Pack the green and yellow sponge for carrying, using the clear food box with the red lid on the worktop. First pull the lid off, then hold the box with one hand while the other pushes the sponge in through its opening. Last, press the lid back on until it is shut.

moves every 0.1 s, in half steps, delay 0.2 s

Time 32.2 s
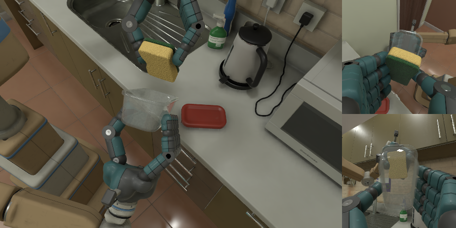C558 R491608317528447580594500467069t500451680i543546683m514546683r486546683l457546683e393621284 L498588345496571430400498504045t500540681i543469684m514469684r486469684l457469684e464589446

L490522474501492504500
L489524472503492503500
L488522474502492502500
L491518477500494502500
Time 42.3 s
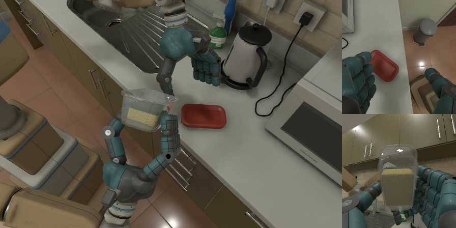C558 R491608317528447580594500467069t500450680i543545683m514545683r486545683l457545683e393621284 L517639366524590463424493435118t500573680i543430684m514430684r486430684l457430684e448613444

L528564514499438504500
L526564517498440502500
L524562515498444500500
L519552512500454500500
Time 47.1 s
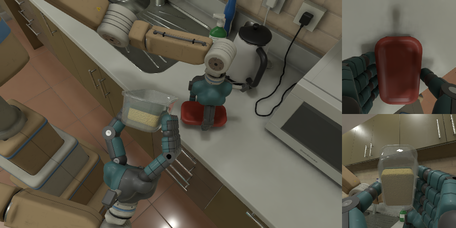C558 R491608317528447580594500467069t500450680i543545683m514545683r486545683l457545683e393621284 L533678371496600498495497400092t500559680i543442684m514442684r486442684l457442684e459614405

L469392480467540499500
L465392481466542495500
L463390482466544493500
L463392484467544491500
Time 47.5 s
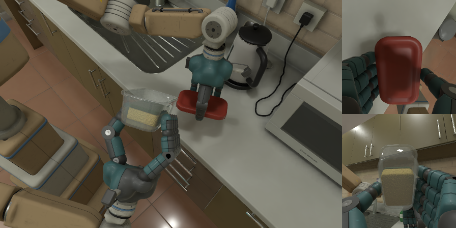C558 R491608317528447580594500467069t500450680i543545683m514545683r486545683l457545683e393621284 L528654366494597476467475409092t500559680i543442684m514442684r486442684l457442684e461611420

L466394487468542487500
L473394488469542482500
L477394489468540478500
L477398481470538476500
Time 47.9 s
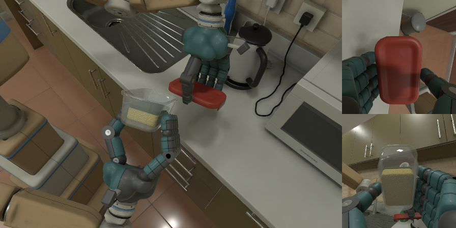C558 R491608317528447580594500467069t500450680i543545683m514545683r486545683l457545683e393621284 L521632362492589456437461433092t500559680i543442684m514442684r486442684l457442684e462603433

L471406474472538476500
L461418462472540476500
L449432456473540473500
L444444453475540473500
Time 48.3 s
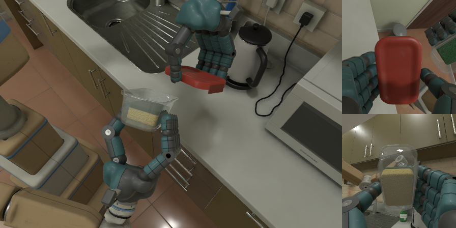C558 R491608317528447580594500467069t500450680i543545683m514545683r486545683l457545683e393621284 L517613358491581442417462460092t500559680i543442684m514442684r486442684l457442684e463597440

L442450454475540473500
L445456455477540470500
L450460458479538470500
L457462465479532472500
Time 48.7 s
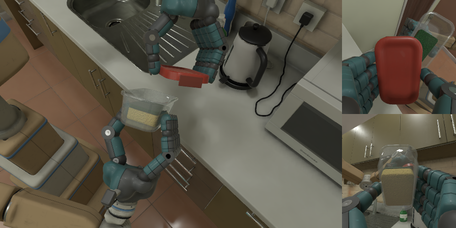C558 R490608317528447580594500467069t500450680i543545683m514545683r486545683l457545683e393621284 L506601348487571431403477494092t500559680i543442684m514442684r486442684l457442684e463596442

L465468471482526475500
L473476479486520483500
L483484487491512490500
L490490494497506495500
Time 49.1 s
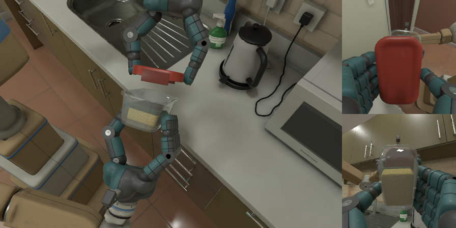C558 R491608317528447580594500467069t500450680i543545683m514545683r486545683l457545683e393621284 L496593339483563424403502523092t500559680i543442684m514442684r486442684l457442684e463597440

hold
hold
L494502493
L493510485
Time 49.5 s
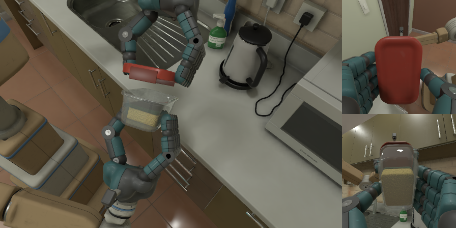C558 R491608317528447580594500467069t500450680i543545683m514545683r486545683l457545683e393621284 L495592338482561423404506528092t500559680i543442684m514442684r486442684l457442684e463597439

L491514479
L491516477
L491514479
L492510483
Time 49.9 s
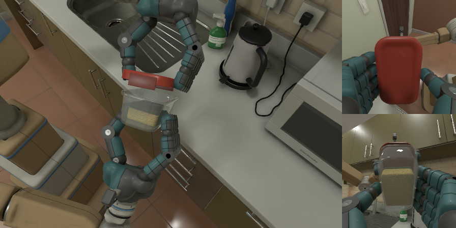C558 R491608317528447580594500467069t500450680i543545683m514545683r486545683l457545683e393621284 L494595334481561423404505527092t500559680i543442684m514442684r486442684l457442684e462602435

L497500486
L501492487
L505490487
L505490487502500500500
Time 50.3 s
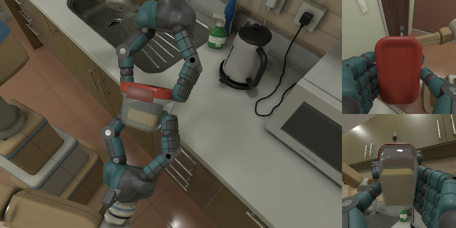C558 R491608317528447580594500467069t500450680i543545683m514545683r486545683l457545683e393621284 L494597331481561423404505527092t500559680i543442684m514442684r486442684l457442684e462604431

L503490487504502501500t500475498i500510499m500510499r500510499l500510499
L501492487504504501500
L499496488504504501500
L497498488507504503500
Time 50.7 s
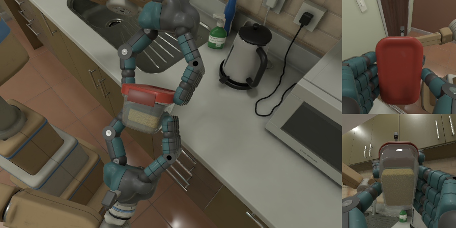C558 R491608316529447580594501467069t500451680i543546683m514546683r486546683l457546683e393621284 L495596329480563425404504529092t500561680i543443684m514443684r486443684l457443684e464604427

L494502491
L490508494500500500500
L488512492
L489514486
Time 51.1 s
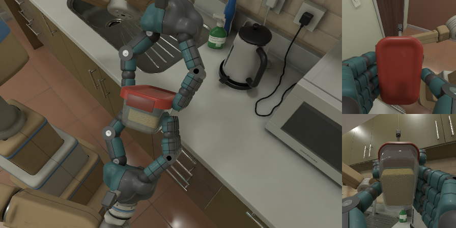C558 R491608316528447580594501467069t500451680i543546683m514546683r486546683l457546683e393621284 L494598328475566429405500533092t500561680i543443683m514443683r486443683l457443683e465604421

L487518480
L488520476
L488520476
L489518478
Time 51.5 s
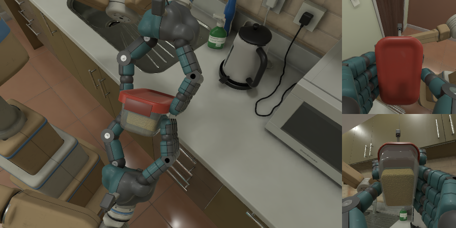C558 R490610315529447580594501467069t500451680i543546683m514546683r486546683l457546683e393621283 L493600327476566429405500533092t500560679i543443683m514443683r486443683l457443683e464607419

L490516482
hold
L490512484
hold
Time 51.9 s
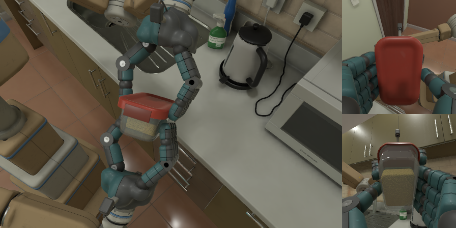C558 R490611314529447580594501466069t500451679i543546683m514546683r486546683l457546683e393621282 L493602325476566429405500533092t500560679i543443683m514443683r486443683l457443683e463607419

hold
L493506487
L495500495
L497494503
L500490508
L500488508
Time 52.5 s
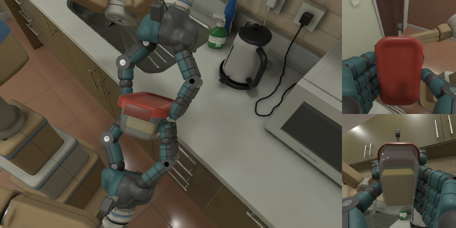C558 R490610314529447580594501467069t500451679i543546683m514546683r486546683l457546683e393621283 L493601326476566429405500533092t500560679i543443683m514443683r486443683l457443683e464607419

Rt500517497i500492499m500492499r500492499l500492499 L499490506
Rt500506500i500497500m500497500r500497500l500497500 L498492500
Rt500499500i500501500m500501500r500501500l500501500 L498496498
Rt500499500i500501500m500501500r500501500l500501500
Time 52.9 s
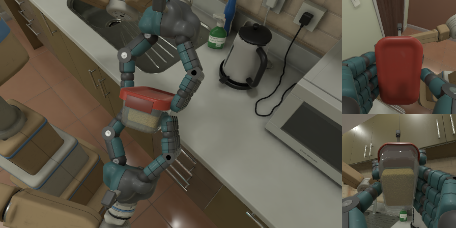C558 R491608317528447580594500467069t500451680i543546683m514546683r486546683l457546683e393621284 L494599329476566429405500532092t500560679i543443683m514443683r486443683l457443683e465604422

Rt500498500i500502500m500502500r500502500l500502500
Rt500498500i500502500m500502500r500502500l500502500
Rt500494500i500506500m500506500r500506500l500505500
Ri500506500m500506500l500505500 L496496499
Rm500504500r500503500l500503500
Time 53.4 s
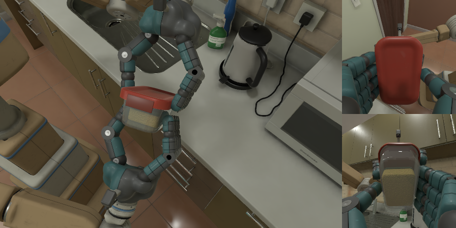C558 R491608317528447580594500467077t500448680i543550683m514550683r486550683l457550683e393621284 L494598329476566429405500532092t500560679i543443683m514443683r486443683l457443683e465604422

Ri500501500m500501500
hold
Rt500499501 L497492503
Rt500497501i500502500m500502500r500502500l500502500 L497488507
Rt500492500i500507500m500507500r500507500l500507500 L502480516
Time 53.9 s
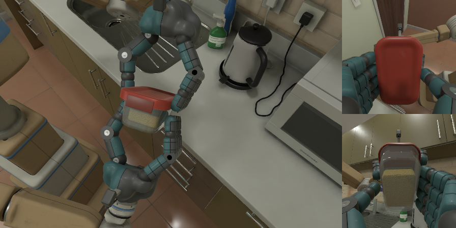C558 R491608317528447580594500467084t500444680i543554683m514554683r486554683l457554683e393621284 L494598329476566429405500532092t500560679i543442683m514442683r486442683l457442683e465604422

Ri500508500m500508500r500508500l500508500 L505474523
Rt500494500 L511470532502498502500
L514472536505494503500
L518486535510486506500
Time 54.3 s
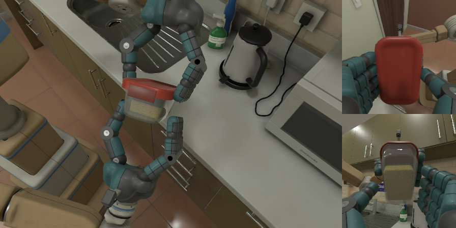C558 R491608317528447580594500467096t500438680i543560683m514560683r486560683l457560683e393621284 L495595333476566429405500532092t500560679i543442683m514442683r486442683l457442683e466601426

L522504534515478511500
R491496498 L525524529520472514500
R488498494 L527538527522466516500
R484500485 L529548526522462517500
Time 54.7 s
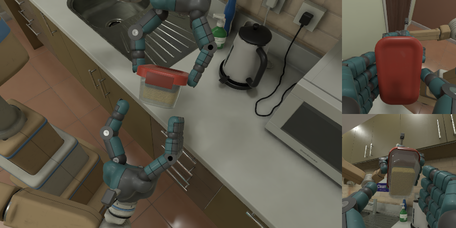C558 R491608317528447580594500467099t500436680i543561683m514561683r486561683l457561683e393621284 L501594341480571432402491519092t500560679i543442683m514442683r486442683l457442683e467595432

R479502478 L529550526522460517500
R473504473 L529552526522460517500
R471506470 L527552527522460516500
R470506468 L529556526520460514500
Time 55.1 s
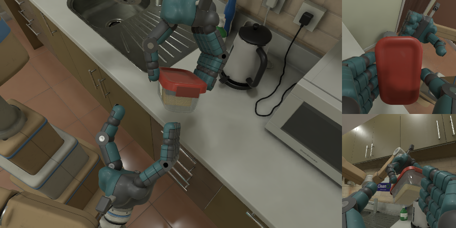C558 R488609313528447580594500467100t500436680i543561683m514561683r486561683l457561683e391622283 L508606347489580441403477487092t500560679i543442683m514442683r486442683l457442683e466598432

R470508468 L529560528520458514500
R473506471 L531560528520458514500
R476504477 L530562526520458514500
R481500482 L530566524519456512500
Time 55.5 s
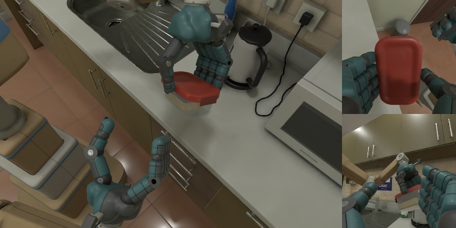C558 R483612306528448580594500467100t500436680i543561683m514561683r486561683l457561683e387625279 L515619354496588452416471454092t500560679i543442683m514442683r486442683l457442683e463602431

R487498489 L530568524519456510500
R491498496 L530568524519458510500
L530570524520458508500
L528570524522456507500
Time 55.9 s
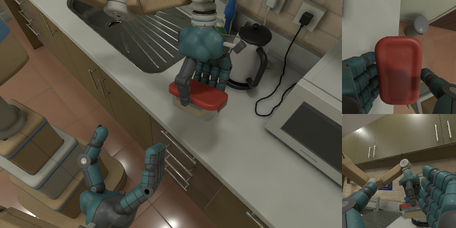C558 R480613303528447580594500467100t500436680i543561683m514561683r486561683l457561683e385626277 L524638361501594467443473422092t500560679i543442683m514442683r486442683l457442683e461609424

L526570523522456507500
L524570523524458505500
L522570524523460503500
L517566519521464501500
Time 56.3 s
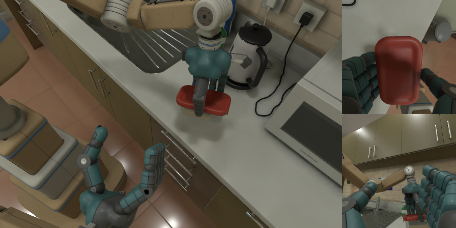C558 R480613303528447580594500467100t500436680i543561683m514561683r486561683l457561683e385626277 L530655367503599484474486405092t500560679i543442683m514442683r486442683l457442683e459613416

L512560516518472500500
L507550511514482499500
L503540505508488498500
L500528502
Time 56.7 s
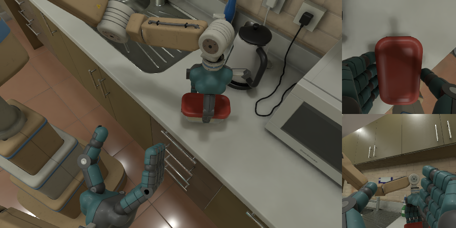C558 R480613303528447580594500467100t500436680i543561683m514561683r486561683l457561683e385626277 L533668371503600498494498400092t500560679i543442683m514442683r486442683l457442683e458615410

L496518499
L496508499
L496506499500500500500
hold
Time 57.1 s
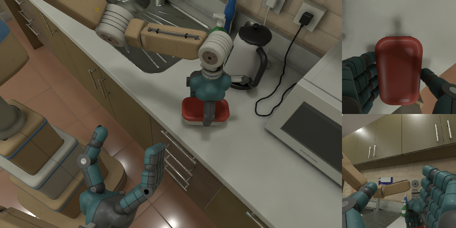C558 R480613303528447580594500467100t500436680i543561683m514561683r486561683l457561683e385626277 L534674371504600500498501400092t500560679i543442683m514442683r486442683l457442683e457616407

hold
hold
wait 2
Lt500482499i500508500m500508500r500508500l500508500
Lt500494500i500503500m500503500r500503500l500503500
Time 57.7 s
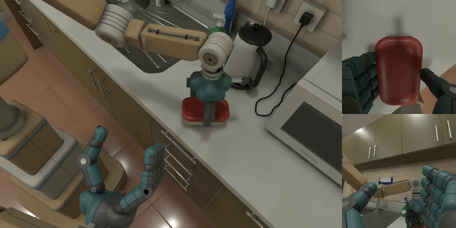C558 R480613303528447580594500467100t500436680i543561683m514561683r486561683l457561683e385625277 L534674371504600501498501400092t500560679i543442683m514442683r486442683l457442683e458616406

Lt500501500i500499500m500499500r500499500l500499500
Lt500501500i500498500m500498500r500498500l500498500
Lt500501500i500498500m500498500r500498500l500498500
Lt500502500i500497500m500497500r500497500l500497500
Lt500506500i500495500m500495500r500495500l500495500
Lt500509500i500493500m500493500r500493500l500493500
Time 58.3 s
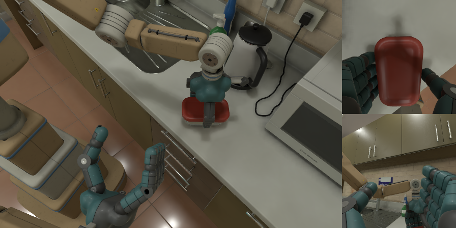C558 R480613303528447580594500467100t500436680i543561683m514561683r486561683l457561683e385625277 L534675371504600500498501400097t500563679i543440683m514440683r486440683l457440683e457617406

Lt500507501
Lt500504501
Lt500501501
Li500500501m500500501r500500501l500500501
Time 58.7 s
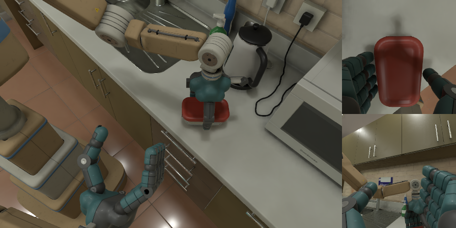C558 R480613303528447580594500467100t500436680i543561683m514561683r486561683l457561683e385626277 L534675371504600500498500400111t500570680i543433683m514433683r486433683l457433683e457617407

hold
L496488501
L496478501
L492466500499500496500
L490454500498500492500t500503500i500497500m500497500r500497500l500497500
L484448504497500486500t500507500i500493500m500493500r500493500l500493500
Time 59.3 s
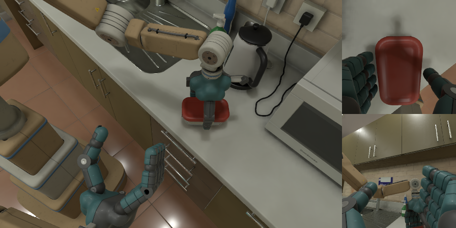C558 R480613303528447580594500467100t500436680i543561683m514561683r486561683l457561683e385626277 L534672371504600500498500400111t500570680i543434684m514434684r486434684l457434684e457617408

L479444505494500481500
L473448508492500475500
L471450509491500469500
L473456506491500469500
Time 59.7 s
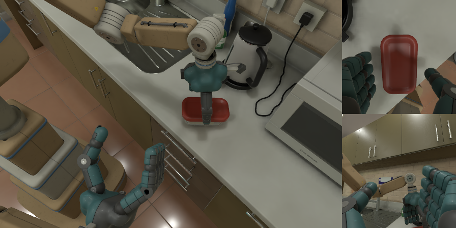C558 R480613303528447580595500467100t500436680i543561683m514561683r486561683l457561683e385626277 L532663372515599498498498400120t500574681i543428684m514428684r486428684l457428684e454620414

L477462505492500473500
L482472504494500481500
L488482503496500491500
L494490499499500496500
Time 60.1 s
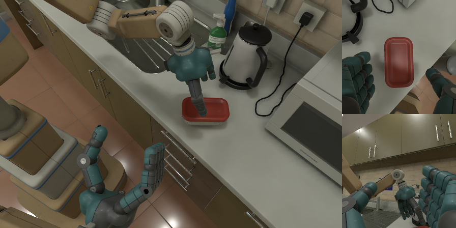C558 R480613303528447580595500467100t500436680i543561683m514561683r486561683l457561683e385625277 L526653373538592491496492400123t500576680i543427684m514427684r486427684l457427684e443626427

hold
hold
hold
L496496501
